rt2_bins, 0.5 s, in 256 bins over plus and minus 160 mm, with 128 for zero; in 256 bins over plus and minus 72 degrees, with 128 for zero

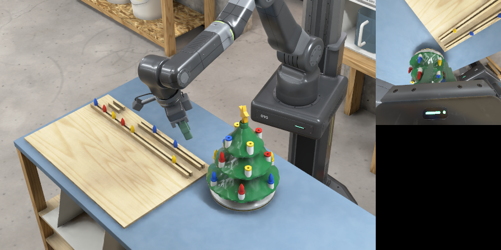R 612 -119 196, -20 24 -95, -76 -65 0, 26. Base. Camera 1756 582 1298, -67 -41 -63, -49 87 -4

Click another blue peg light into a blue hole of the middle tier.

0 79 62 83 122 123 100 195 128 128 128
